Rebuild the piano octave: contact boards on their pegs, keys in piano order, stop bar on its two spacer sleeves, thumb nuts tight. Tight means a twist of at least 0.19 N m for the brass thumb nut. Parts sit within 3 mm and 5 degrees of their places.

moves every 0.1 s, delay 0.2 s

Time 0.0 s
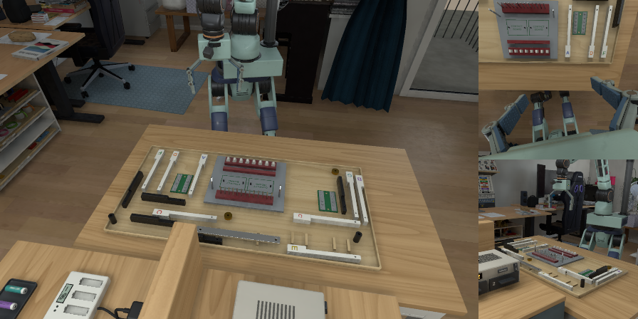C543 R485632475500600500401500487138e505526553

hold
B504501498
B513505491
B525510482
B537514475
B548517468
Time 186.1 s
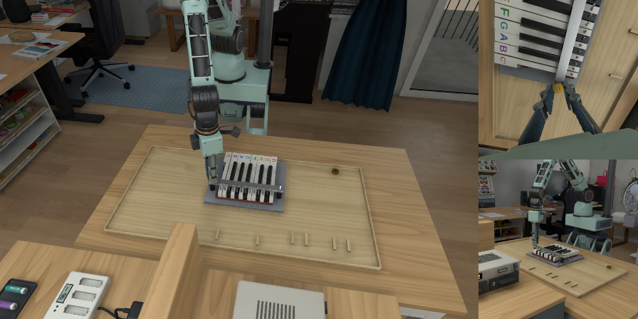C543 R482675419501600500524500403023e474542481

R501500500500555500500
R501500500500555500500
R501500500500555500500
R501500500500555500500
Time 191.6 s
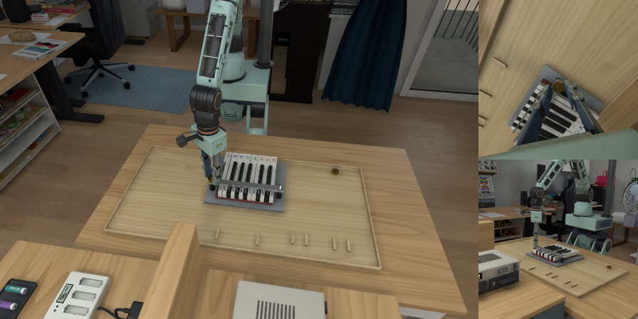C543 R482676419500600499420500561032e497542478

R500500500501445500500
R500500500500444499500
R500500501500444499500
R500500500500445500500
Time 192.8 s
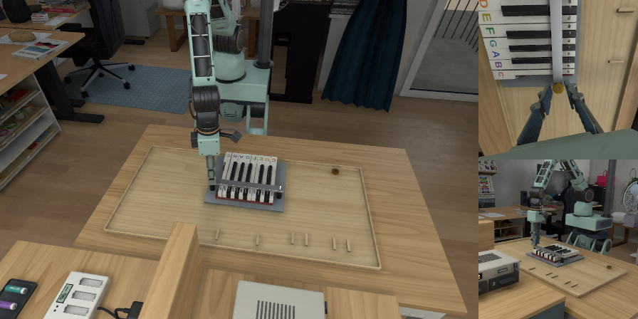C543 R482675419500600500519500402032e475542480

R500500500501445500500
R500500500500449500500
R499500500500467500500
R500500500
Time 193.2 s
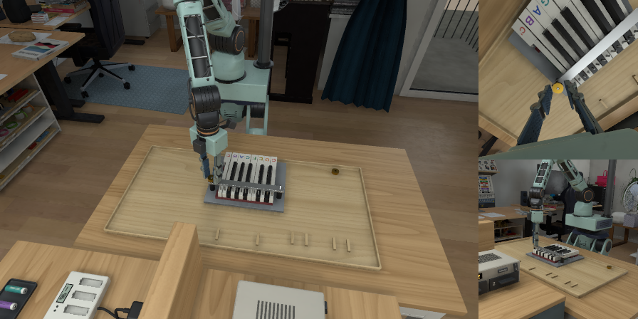C543 R482676419500600500585500448032e468544481

hold
hold
R500500500500523500468
R500500500500547500500
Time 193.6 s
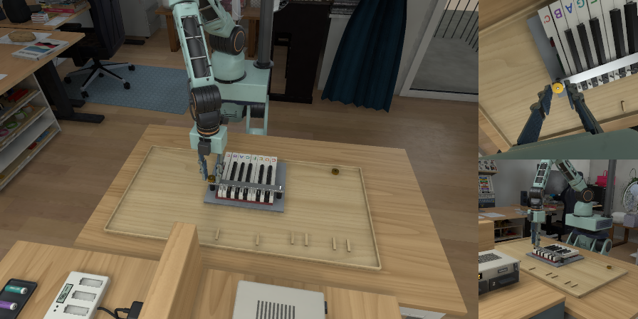C543 R482676419500600500597500475032e465545481

R501500500499555500500
R501500500499555500500
R501500500500556500500
R501500500500555500500
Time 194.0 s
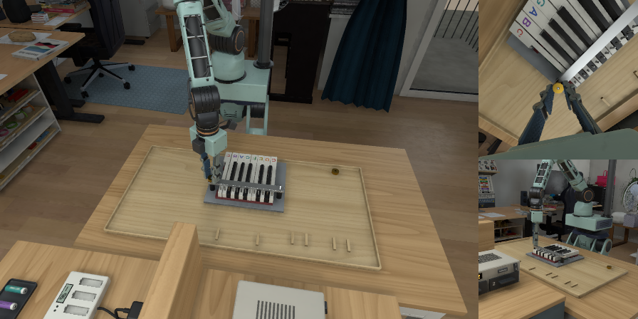C543 R482676419500600500569500428024e470544481

R501500500500555500500
R501500500500555500500
R501500500500556500500
R501500500500556500500
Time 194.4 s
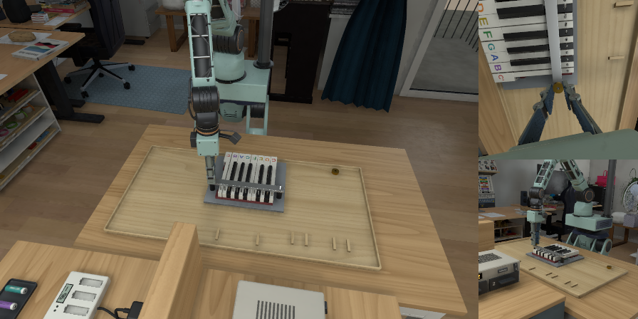C543 R482676419500600500493500400023e477542480

R501500500500555500500
R501500500500555500500
R501500500500556500500
R501500500500555500500
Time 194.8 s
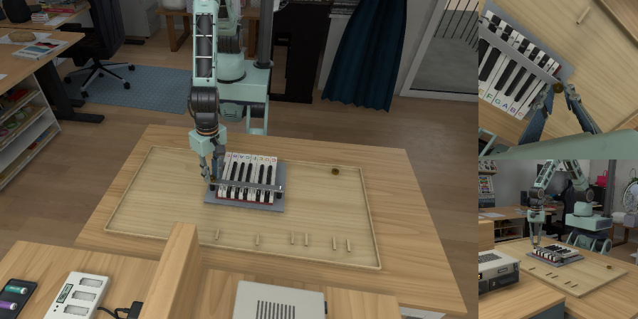C543 R482676419500600500415500447023e487541479

R501499500500556500500
R501499500500557500500e523501498
R501499500500556501500
R501499500500555501500
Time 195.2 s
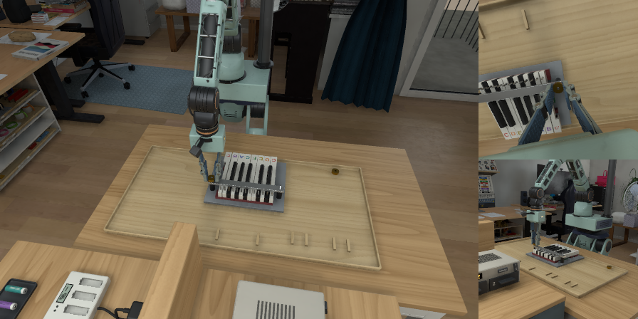C543 R482676419501600500404501528023e495542478

R501500500500555500500
R501500500500555500500
R501499500500555500500
R501499500500556500500
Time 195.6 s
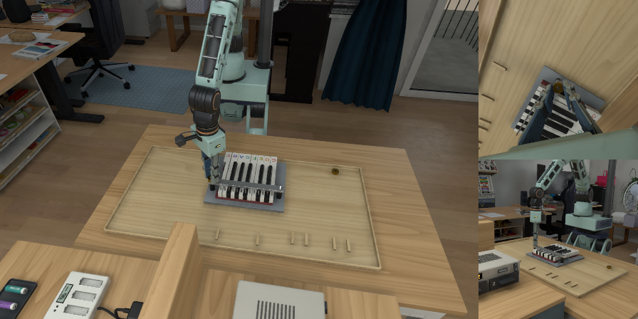C543 R482676419500600500447500585023e501543478

R501499500500556500500
R502499500500555500500
R502499500501555500500
R502499500501556500500
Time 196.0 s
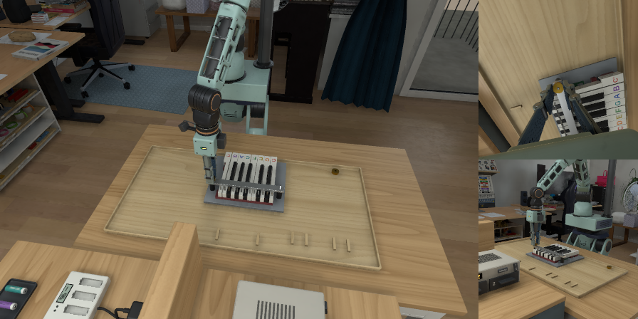C543 R482676419500600500529500596023e510545477

R502499500500556500500
R502499500500555500500
R502499500500554500500
R502499500500555500500
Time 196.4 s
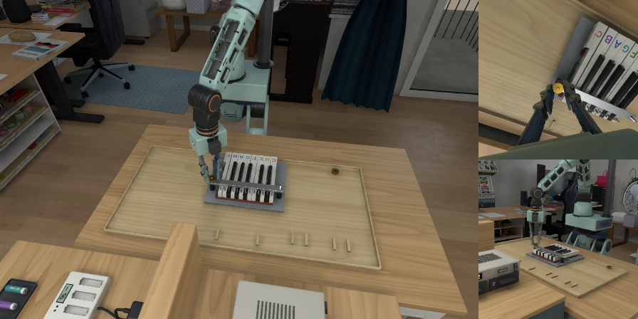C543 R482676419500600500594500534023e520550476

R502499500500555500500
R502499500500553500500
R502499500500533500500
hold
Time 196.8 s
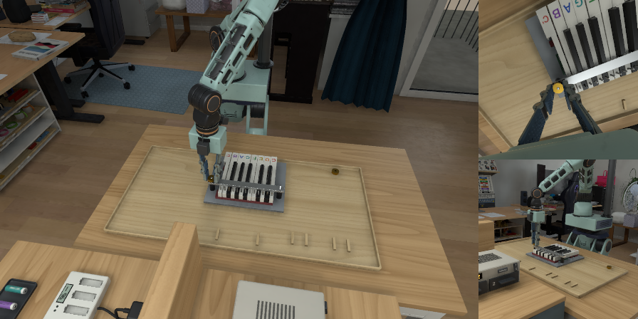C543 R481676419500600500593500463023e526554475

hold
R502499500500500500500
hold
hold
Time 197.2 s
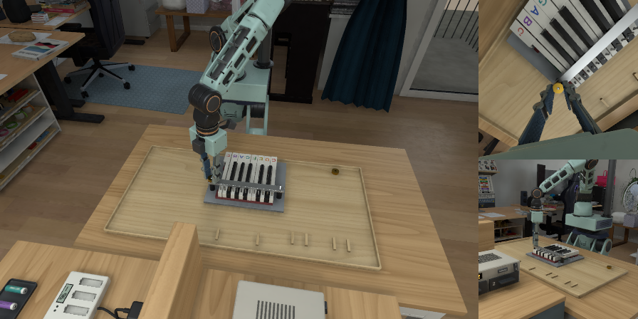C543 R481676419500600499578500437023e529556475

R500500500500500500500
hold
hold
hold
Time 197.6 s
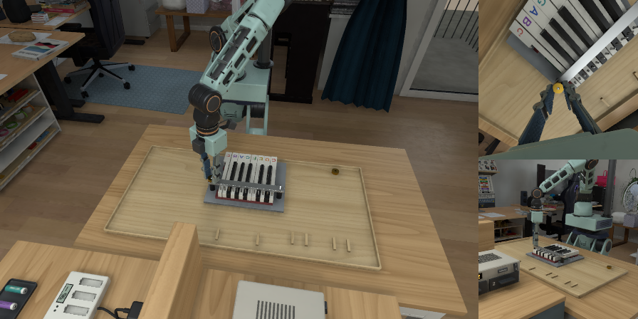C543 R481676419500600499577500436023e529556475

R500500500500500500500
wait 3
R500500500500495500510
R501500500500475500509
R501500500501455500500
R500499501500446500500
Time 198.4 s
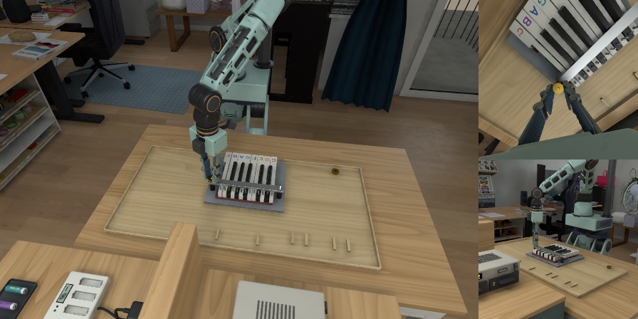C543 R482676419500600499582500442031e528555475

R500499501500444499500
R500500501500445500500
R500500499500445500500
R501500500500444500500
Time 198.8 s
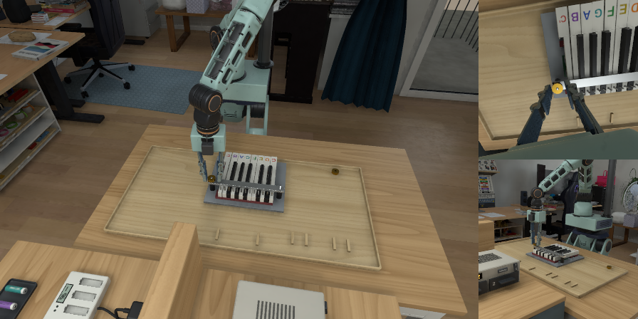C543 R482676419500600500598500519032e519549476

R500500500500445500500
R500500500500444500500
R499500500500444499500
R499499500500445499500
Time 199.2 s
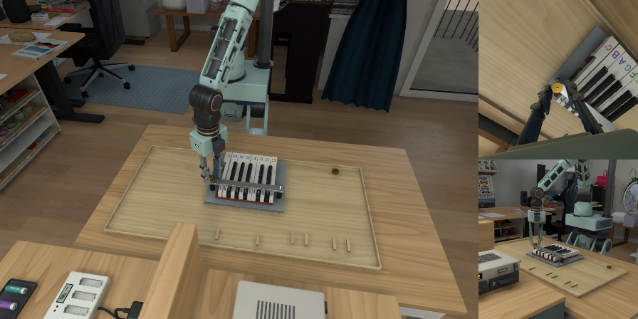C543 R482676419500600500561500580032e513546477

R500499500500445500500
R501500500500444500500e485496502
R500501500500444500500
R499500500500445500500
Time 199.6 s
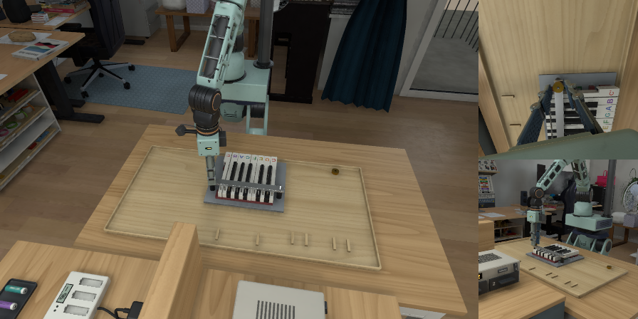C543 R482676419500600500482500598032e504543477

R500499500500445500500
R500500500500444500500
R500500500500444500500
R500500500501444500500
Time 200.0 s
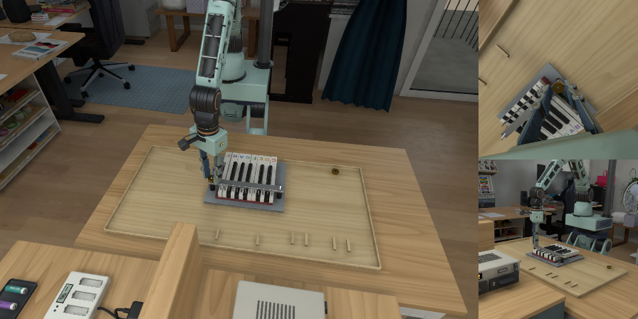C543 R482676419500600500415500553032e497542478

R500500500501445500500
R500500500500445499500
R500500501500444499500
R499500500500444500500
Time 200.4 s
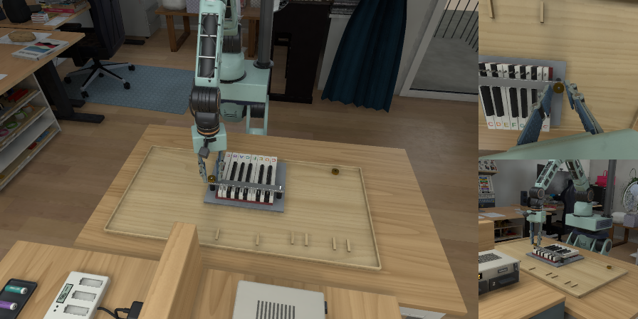C543 R482676419500600500404500471032e489541479

R500500500500445500500
R500500500500445500500
R500501500500445500500
R500501500500445500500
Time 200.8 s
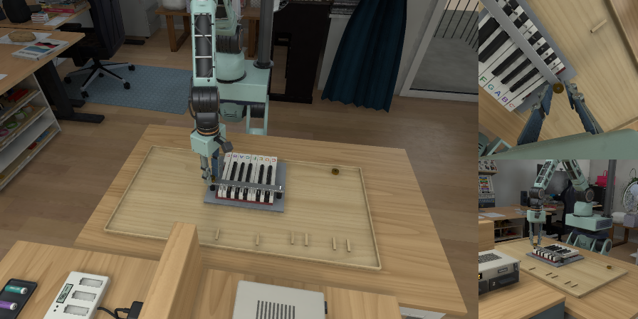C543 R482676419500600500458500409032e480541480

R500500500500444500500
R500500500500445500500
R500500500501446500500
R500500500501445500500
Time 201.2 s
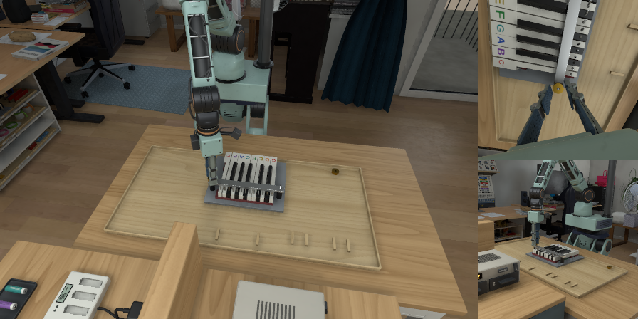C543 R482676419500600500540500408032e472543480

R500500500500448500500e485505502
R500500500500467500500
hold
R500500500500499499500
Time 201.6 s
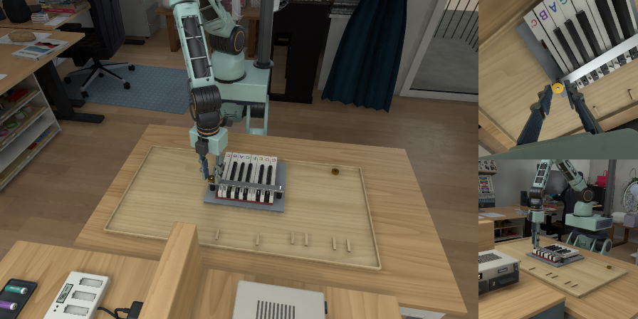C543 R482676419500600500594500465032e465545481

hold
hold
R500500500500524500468
R500500500500547500500
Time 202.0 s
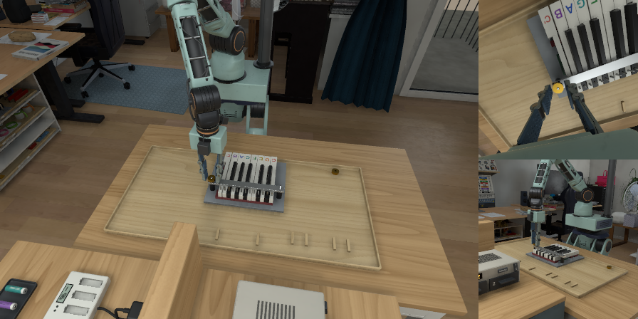C543 R482676419500600500597500475032e463546481

R500500500500555500500
R501500500500555500500
R500500500500556501500
R500500500500556501500
